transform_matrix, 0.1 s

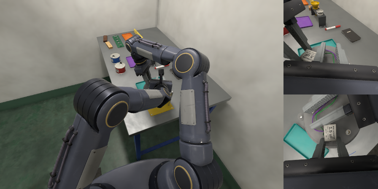R 553 -204 180, -25 -28 -93, -76 65 1, 27. L 538 -270 192, 85 -36 -38, -39 -92 0, 25. Camera 48 -22 700, 61 -17 -77, -27 -96 0
right matrix: -0.599 -0.762 -0.246 0.553 -0.708 0.648 -0.281 -0.204 0.374 0.006 -0.928 0.180; gripper: 0.027
left matrix: 0.346 -0.390 0.853 0.538 -0.147 -0.921 -0.361 -0.270 0.927 0.000 -0.376 0.192; gripper: 0.025

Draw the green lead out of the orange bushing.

right matrix: -0.599 -0.762 -0.246 0.553 -0.708 0.648 -0.282 -0.204 0.374 0.005 -0.927 0.181; gripper: 0.000
left matrix: 0.345 -0.390 0.854 0.512 -0.146 -0.921 -0.361 -0.257 0.927 0.000 -0.374 0.196
